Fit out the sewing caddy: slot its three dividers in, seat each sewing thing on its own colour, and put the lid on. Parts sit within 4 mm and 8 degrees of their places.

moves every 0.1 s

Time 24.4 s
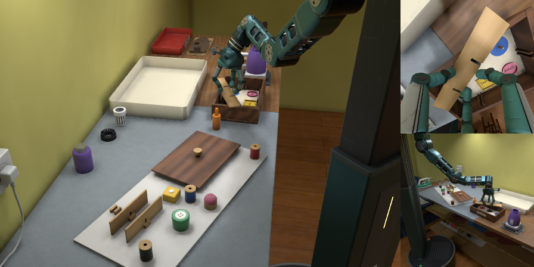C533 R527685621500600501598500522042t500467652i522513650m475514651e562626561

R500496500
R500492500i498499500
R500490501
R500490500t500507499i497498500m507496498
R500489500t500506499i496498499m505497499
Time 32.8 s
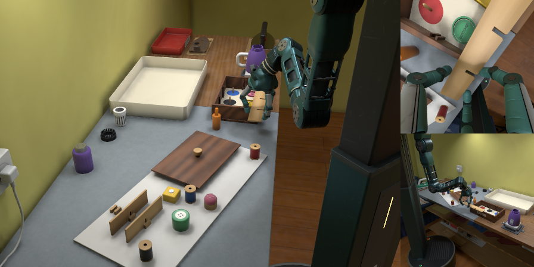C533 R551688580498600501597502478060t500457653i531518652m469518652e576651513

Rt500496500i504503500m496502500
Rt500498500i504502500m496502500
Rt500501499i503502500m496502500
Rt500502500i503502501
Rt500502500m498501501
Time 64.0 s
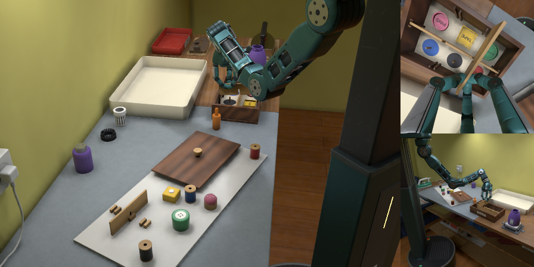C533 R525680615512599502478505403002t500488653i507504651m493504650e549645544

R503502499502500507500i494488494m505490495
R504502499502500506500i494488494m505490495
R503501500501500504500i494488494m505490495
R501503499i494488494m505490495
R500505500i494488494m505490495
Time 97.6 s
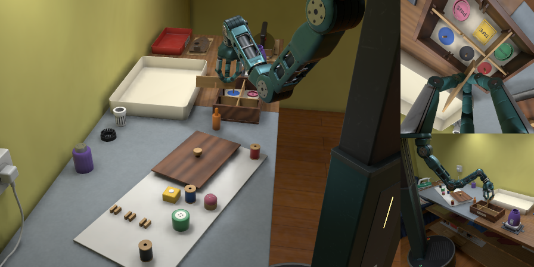C533 R524676620492599507494507400001t500487652i506504650m494503652e555647545

R547500520501509501500m512490491
R546500517501509500500m512490491
R543500514501508500500m512490491
R533502510501506500500i486491490m511490491
R522504506500504500500m511490491
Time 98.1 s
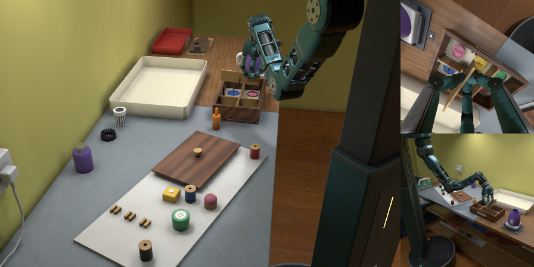C533 R549676630492599510479508403001t500487652i506504650m494503652e565647548

R511503503m511490492
Rt501517490i486491490m511490492
R499500500501500499500t501517490i486491490m511490492
Rt501517490i486491490m511490492
Ri486491490m511490493
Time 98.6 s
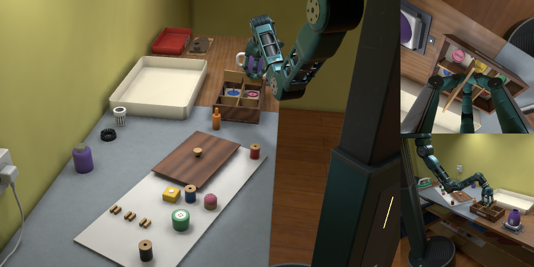C533 R550677630493599510478508403001t500487652i506504650m494503651e566647548

Ri485491490m511490493
Ri485491490m511490493
R500499500499500501500i485490489m511490492
R501499501498499503500i485490489m511490492
R501501501498499504500i485490489m511490492
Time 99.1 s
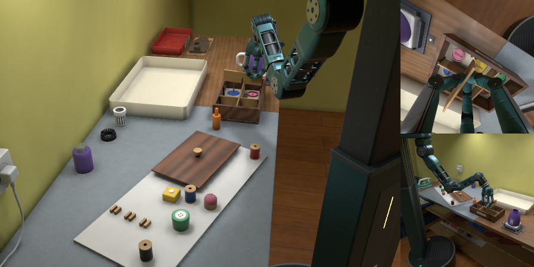C533 R550677630491599509478507403001t500487652i506504650m494503652e566647549

R500504501i485490489m510490492
R500505500i485490489m510490492
R500506499t501517491i485490489m510490493
R501505499t501517491i485490489m510490493
R503503500t501517491i485490489m510490493
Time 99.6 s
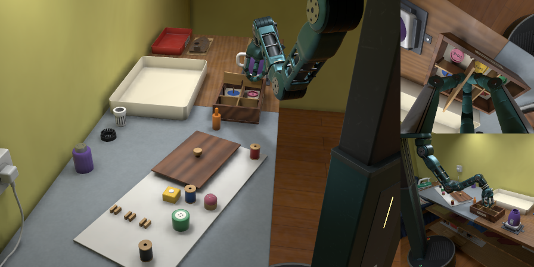C533 R551679630489599508479505402001t500487652i506504650m494504652e567647548

R502502500499500497500i485490489m510490493
R499502500498500494500i485490489m510490493
R496502501499500493500t500515492i486492490m517490487
R496501501499500495500
R498502500499500497500
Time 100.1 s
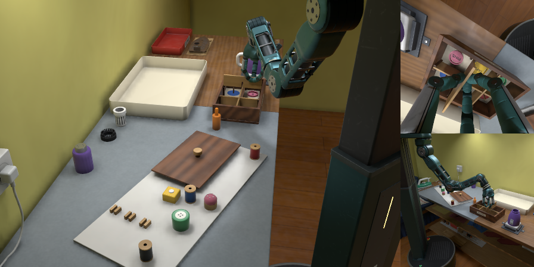C533 R550680630498600506479505402001t500487652i506504650m494503651e564646550

R500504500
R500504500
R500503500
R500504500
R500505500
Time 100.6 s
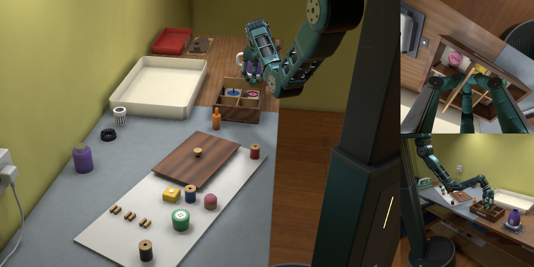C533 R550683630498600505479505402001t500487652i506504650m494503651e564646549

R500505500
R500505500
R500506500
R500506500
R500506500
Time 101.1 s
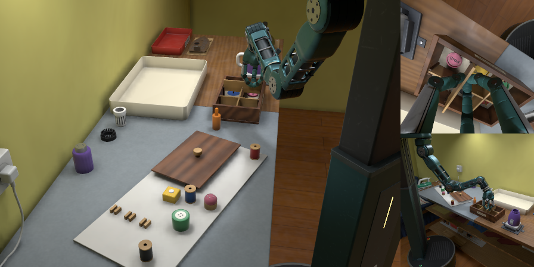C533 R550686630498600505479505402001t500487652i506504650m494503651e564646549

R500506500
R500505500
R500505500
R500506500m516491489
R500506500
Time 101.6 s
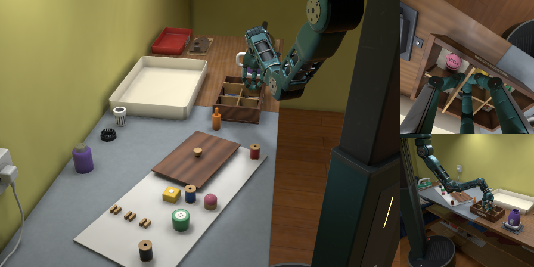C533 R550689630498600505479505402001t500487652i506504650m494503651e565647548

R500506500
R500506500
R500505500
R500505500
R500504500
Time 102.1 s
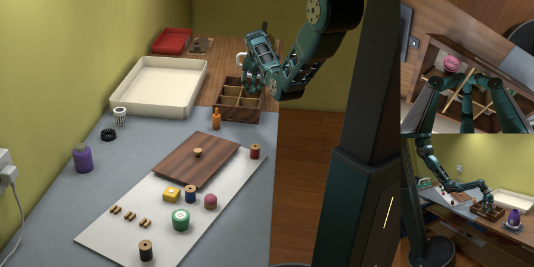C533 R550692630498600505479505402001t500487652i506504650m494503651e565647547

R500503500
hold
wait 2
Rt500509496i492495495m509495494
Rt500501500i499500500m501499500
R499499500t500499500i501500500m499500500
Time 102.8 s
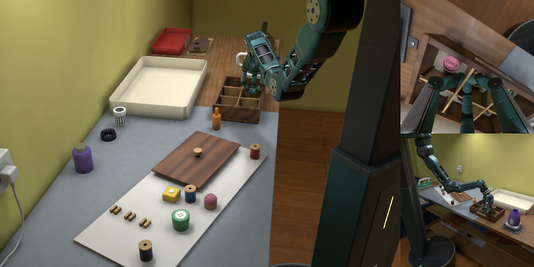C533 R550693630498600505479505402002t500486653i507504650m494504652e565647547

Rt500499500i501501500m499501500
Rt500499499i502501499m499501499
Rt500498499m498501499
Rt500498499i503502500m498501499
Rm498501500
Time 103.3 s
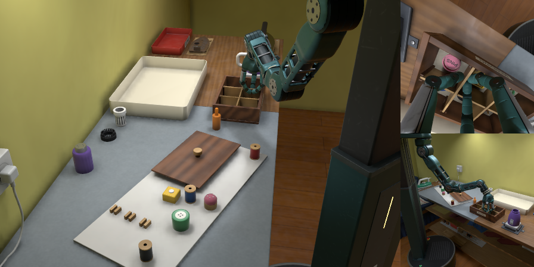C533 R550692630498600505479505402008t500483652i508505650m491505651e565647547

Rt500501500
R499499500i503502501
R499497500
R499494501
R499492501i499500500
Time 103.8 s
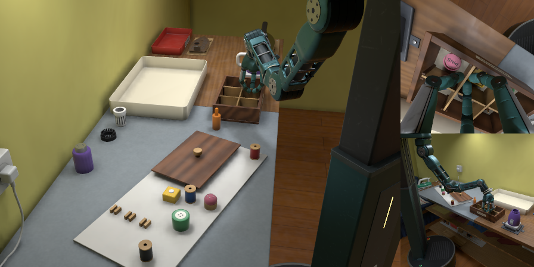C533 R549691631498600505479505402010t500484652i511507650m490506651e564647548

R499491500i500500501m497502500
R499490499
R500489500i502501501m497502501
R500488500t500499500i502501501m498501501
R500489500i502501501m498501501
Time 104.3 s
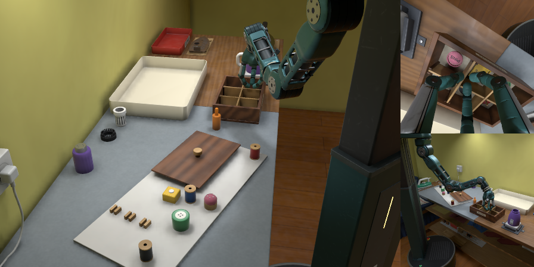C533 R549685631498600505479505402014t500484652i512507651m487508652e564646549

R500492500i502501501
R500496500
hold
hold
R492494497500498500500t500498500i503502500m497501500
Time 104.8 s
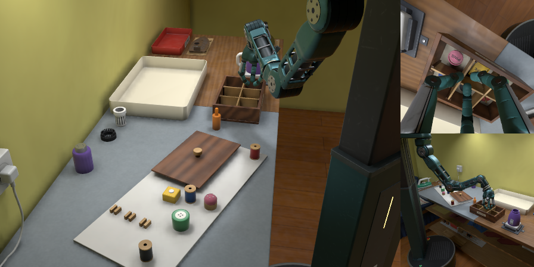C533 R549683631498600505479505402016t500483652i514508652m486508652e564646550

R483490492500496500500t500494500i506503500m494503500
R471491485500494500500
R462495479500491500500
R458498474500489500500
R457500471499489500500
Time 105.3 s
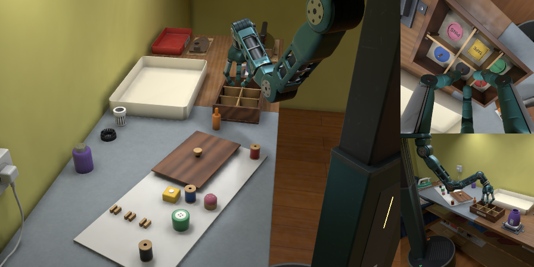C533 R533680621498600506493505400029t500477652i519511652m480511652e558647545

R458501469499489500500
R459501468499489500500
R461500466499488500500
R463500464499488500500
R464500462500488500500
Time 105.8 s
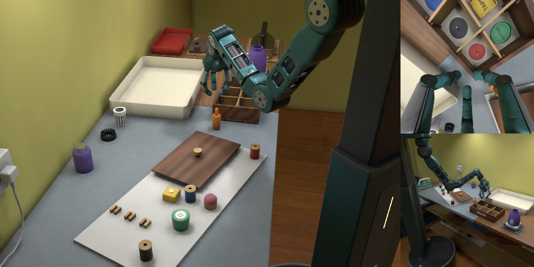C533 R511680603497600504515504401029t500477652i519511652m480511652e551650536

R466500461500488500500
R469500459499488500500
R471500458499488500500
R472500456499488500500
R475501454499488500500
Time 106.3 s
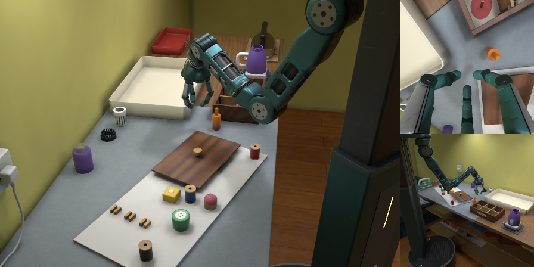C533 R495680583497600503535504406029t500477652i519511652m480511652e548653525

R477500453499488500500
R480500452499487500500
R483500452499487500500
R485500451499487499500
R487500450499487499500
